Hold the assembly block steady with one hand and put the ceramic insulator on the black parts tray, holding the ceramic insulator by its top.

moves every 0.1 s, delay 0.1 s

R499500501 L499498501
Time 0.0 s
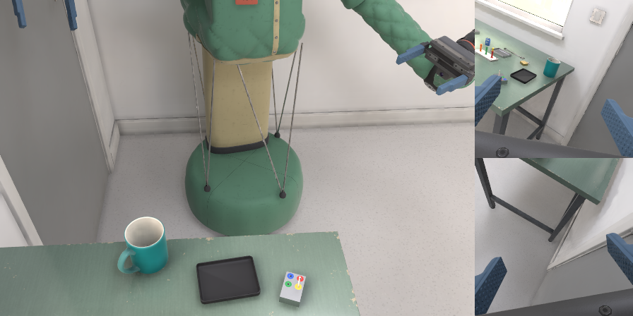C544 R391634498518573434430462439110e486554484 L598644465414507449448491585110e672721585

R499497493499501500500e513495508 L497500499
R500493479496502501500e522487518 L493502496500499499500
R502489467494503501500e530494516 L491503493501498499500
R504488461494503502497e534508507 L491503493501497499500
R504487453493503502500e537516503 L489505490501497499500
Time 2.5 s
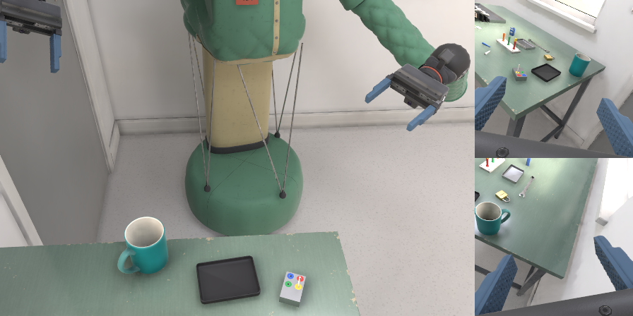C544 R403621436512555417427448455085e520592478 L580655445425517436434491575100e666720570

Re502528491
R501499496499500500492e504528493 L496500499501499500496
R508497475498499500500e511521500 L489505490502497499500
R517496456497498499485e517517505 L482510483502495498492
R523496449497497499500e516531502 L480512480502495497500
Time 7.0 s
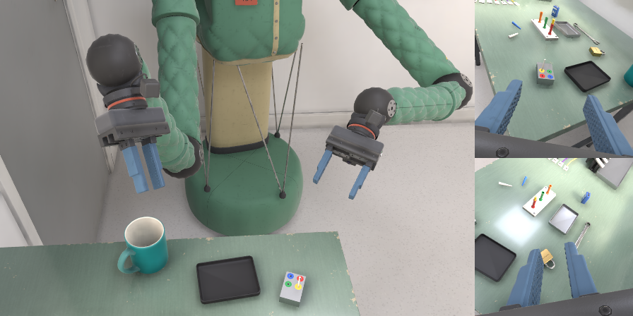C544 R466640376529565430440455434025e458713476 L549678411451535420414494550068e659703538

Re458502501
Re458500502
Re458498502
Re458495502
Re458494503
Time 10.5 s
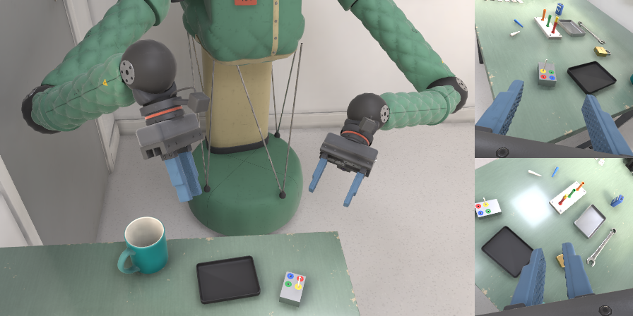C544 R486647376530579447461459417020e389672473 L545681406455537419412495547065e653706534

R545516500511487511500 L488510485501496498500
R544518499511487511500 L487514483501495498500
R543519498510488511500 L486515482502495498500
R540520498510488510500 L487515481502495498500
R540521498510488510500 L487515481502494498500
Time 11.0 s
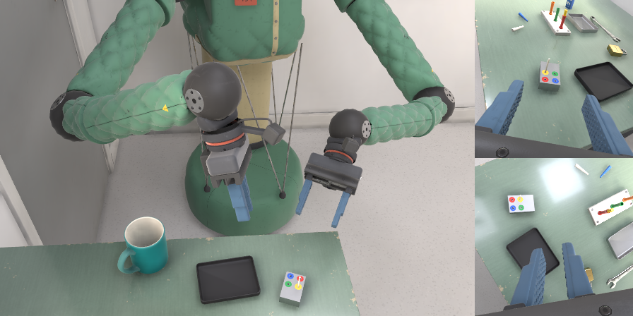C544 R508657375522593470488472405020e411668462 L538689397463541417408497540065e642709527

R539524497510488511500e548490484 L488515482501494498500
R538525497510488511500e550489485 L489514484501495498500
R534528498511488510500e545485487 L492512486501496498500
R531529498510488510500e541482489 L494511488501497498500
R523528498508489509500e536487492 L496509490501497499500
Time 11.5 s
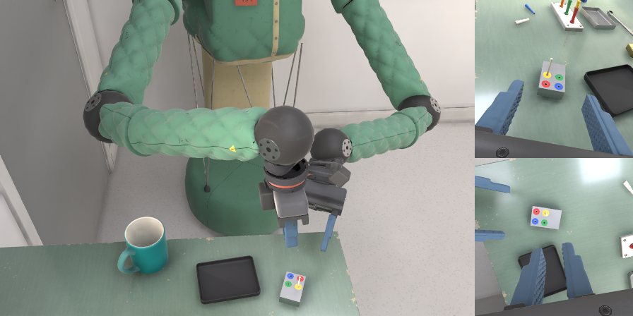C544 R526672373508599491513490401020e432660455 L533697388471544415405499532065e631712522

R518527499507491508500e532489494 L497507492
R510522499505494505500e521490496 L498505495
R506516500503497502500e513494498 L499503497500499500500
R502509501e509500499 L500501499
hold
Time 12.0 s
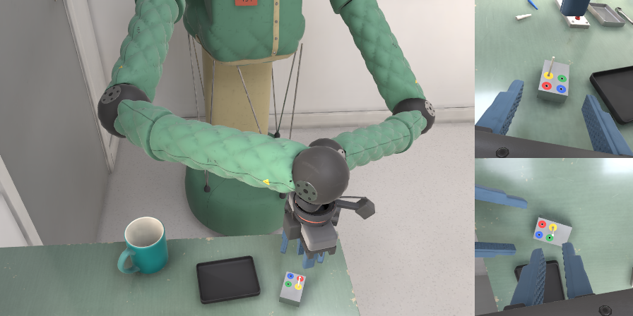C544 R532683372500600500523500403020e439656454 L532700385473545415404499530065e628713520

hold
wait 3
R500497502 L500497502
R500496503
hold
R501498502
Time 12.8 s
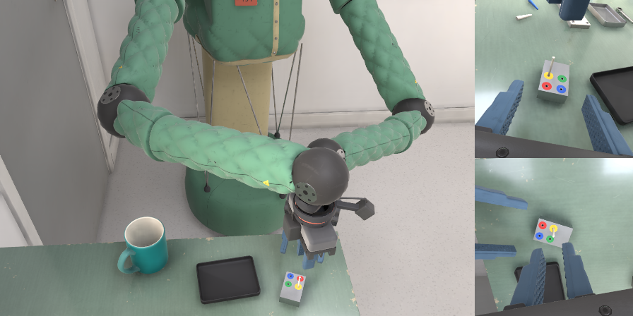C544 R531683373501600500523500403020e438657454 L532700385473545415404500529065e628713520

hold
hold
R501500501 L499501499
R501502501 L498504495
R500506501 L496509491
R500509501 L495513487e489498493
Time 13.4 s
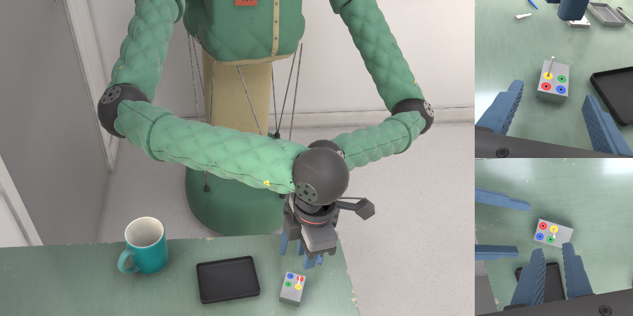C544 R532684373500600500523500403020e438657454 L532701383474545415404500529065e626713520

R500513501 L494513487e489498493
R500515501 L495510488e489499493
R500517502 L497507492e490501495
R500514502 L499503495500500500460
R501511502 L500501498500500500460
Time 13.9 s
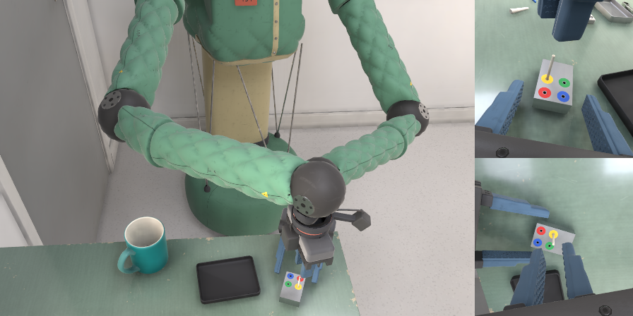C544 R531692372500600500523500403020e437661455 L529708377473545415404500529065e623713517

R501508501 L500499501500500500460
R501506501 L500498502500500500460
R501504501 L501498501500500500490
L500498501500500500490
R500499502 L500498501500500500490
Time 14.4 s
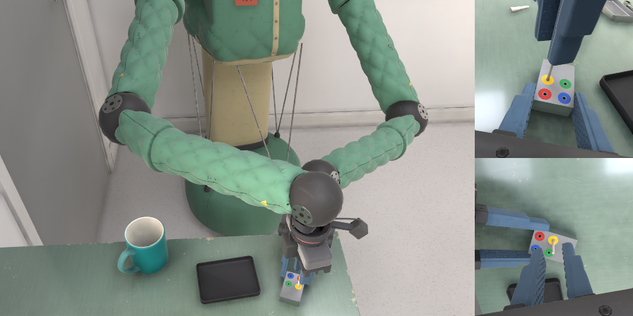C544 R531696372501600500523500403020e438663455 L529708377474545415404500529040e623713517

hold
hold
R501498501
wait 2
R501501502
R500505502
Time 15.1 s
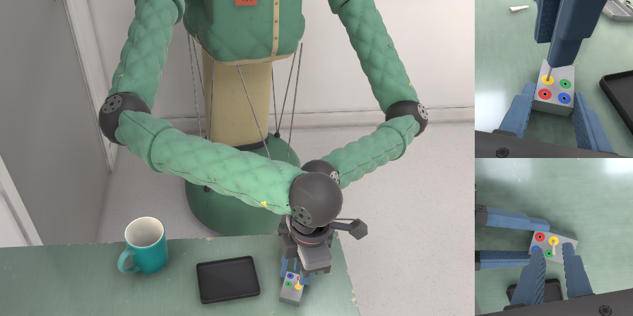C544 R531696372501600500523500403020e437664455 L529708377474545415404500530040e623713517

R500509502
R500509501
R501507501
R501504501
hold
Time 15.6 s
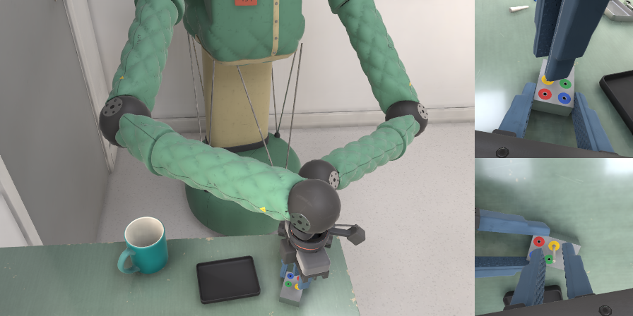C544 R531701372500600500523500403020e437666456 L529708377474545415404500529040e623713517

hold
R500498502500500500480
hold
hold
hold
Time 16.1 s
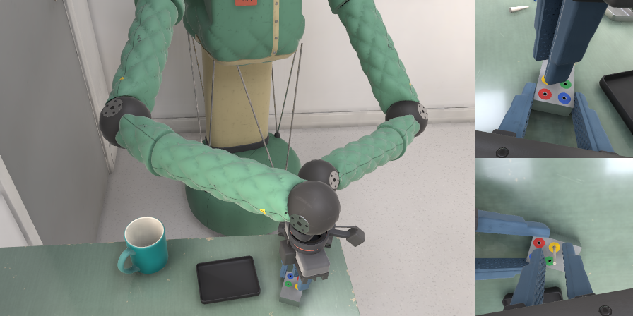C544 R531701373500600500523500403009e437666456 L529708377474545415404500529040e623713517

hold
hold
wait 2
R501496501499500501509
R501492501
R501488501500500500500
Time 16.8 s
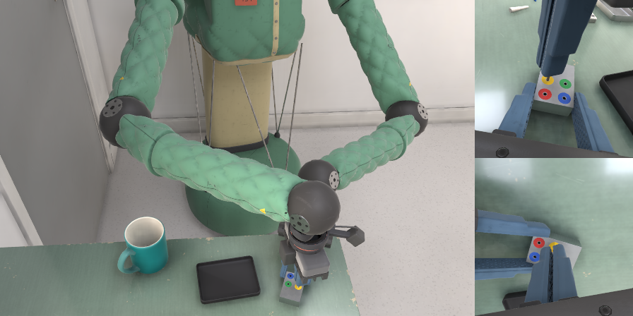C544 R531701373500600499523500403002e437666456 L529708377474545415404500529040e622713517

R500484502
R495479503500501498500e501493498
R489476504500503495500e491495500
R479480505500506491500e478504504
R471488508501509487500e467514509
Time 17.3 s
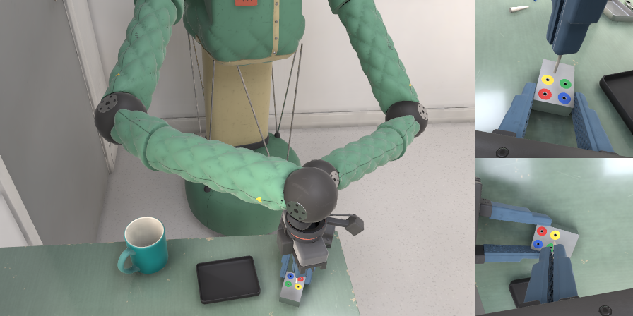C544 R528692373505600500520499402002e430664456 L529708377474545415404500530040e622713517

R466494508502510485509
R466498508502510484500
R468503508501510485500
R471507508501510486500 L501498501
R476511507501509487500
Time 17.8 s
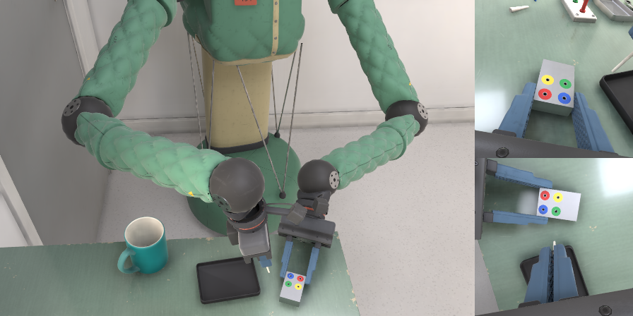C544 R511691377530595498502498400002e407675466 L529708377474546415404500529040e623713517

R482513505501507489500
R489513503501505492500
R496510502500503495500 L501498501
hold
R500500501
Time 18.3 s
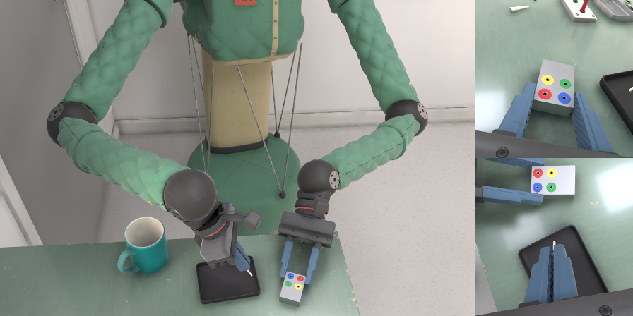C544 R504698378544590496492500400002e399682472 L529708377474546415404500530040e623713517

hold
hold
R500501501 L500498501
R500504501
R499507501
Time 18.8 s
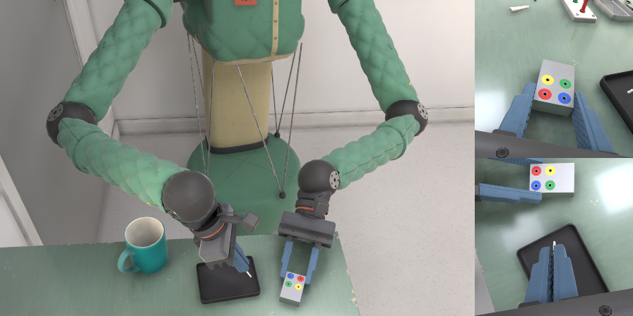C544 R504699378544590496492499400002e399683472 L529708377474546415404500529040e623713517

R497508502
R494507502
R492505502e499502501
R492504502e499500500
R492505502
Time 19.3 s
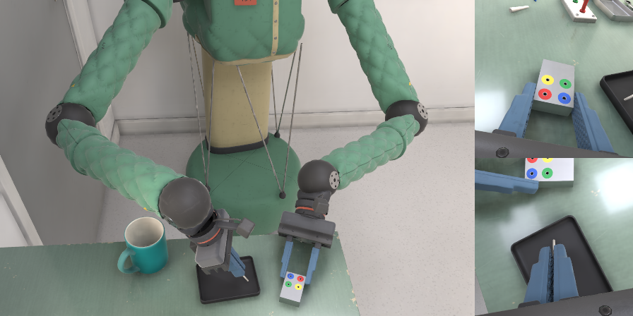C544 R501703379544590496492499400003e396684474 L529708377474545415404500529040e623713517

R492506502
R492507502
R494507501
R496507501
R498505501
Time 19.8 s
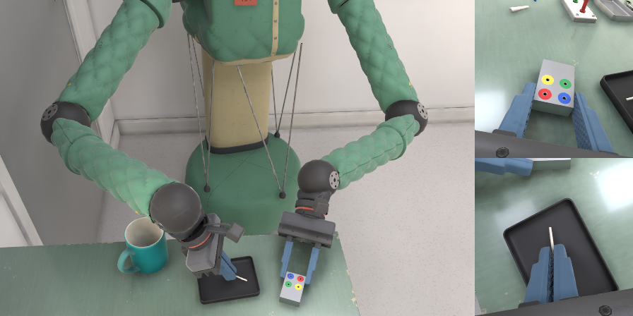C544 R497707379544590496492500400003e393685476 L529708377474546415404500529040e623713517

R499503502 L501498502
hold
hold
hold
R501498501500500500513
L500498501499500500526
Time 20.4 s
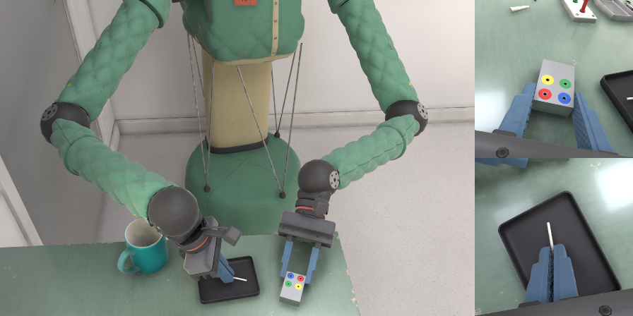C544 R496709379544590496492499400002e393686476 L529708377474546415404500530040e623713517

R500497501
R500495501
R500491501
R500487501 L501498501
R499479501
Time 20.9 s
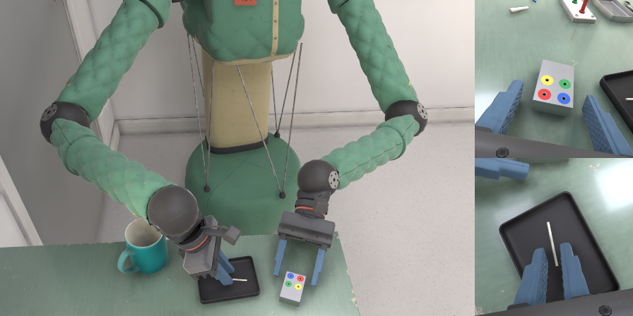C544 R496707379544590496492500400016e393685476 L529708377474545415404500530066e623713518

R499470502 L501498502
R498460502 L502496505
R498456502 L504492510
R499458501 L506486517
R500464501e507484490 L508481523
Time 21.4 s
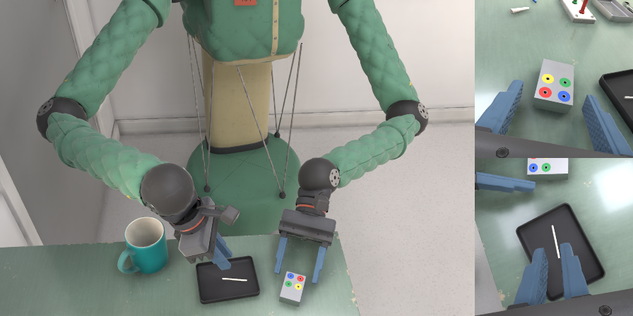C544 R495690379544590496492499400016e393678473 L530706379474545415404500529066e625713519

R500472501 L509473528
R499482502 L509469530
R500490502 L508468527
R500496501 L506471522
L505477515e508490498
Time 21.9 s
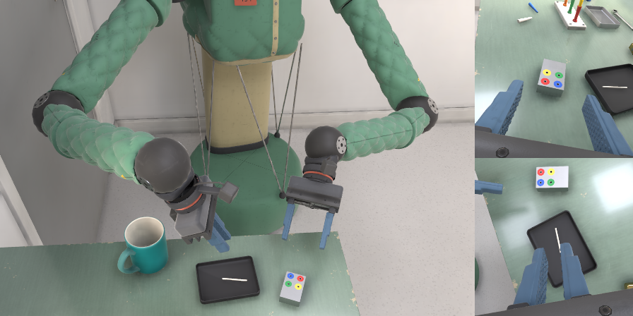C544 R495680379544590496492500400016e393674471 L534693392474545414404500529066e633712522

L503484510e506492498
L502492505e501496498
Le498500499
L501498502
hold
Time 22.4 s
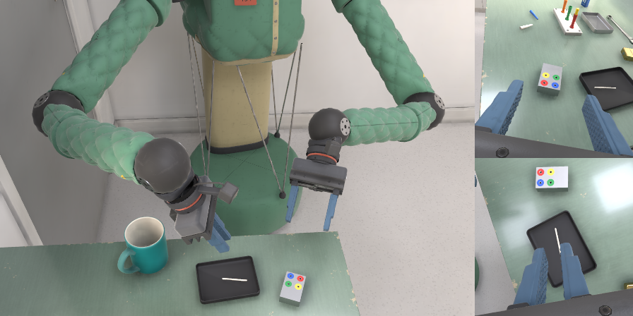C544 R495680379544590496492500400016e393674471 L535688396474545415404500529066e635709522

hold
hold
hold
hold
hold
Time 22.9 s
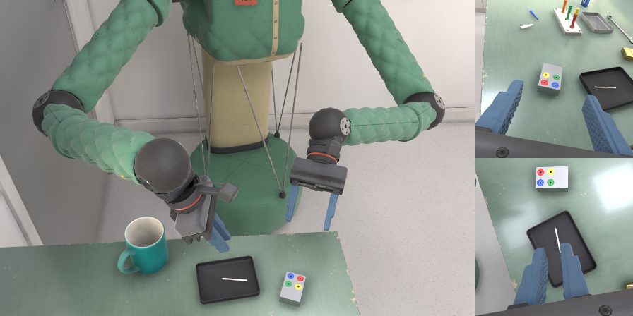C544 R495680379544590496492500400016e393674471 L535688396474545415404500529066e635709522

hold
hold
hold
hold
hold
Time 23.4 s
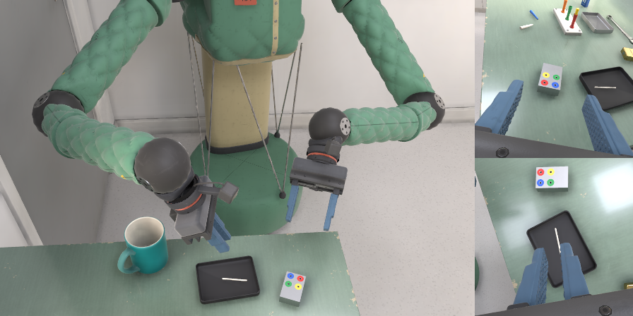C544 R495680379544590496492500400016e393674471 L535688396474545415404500529066e635709522

done
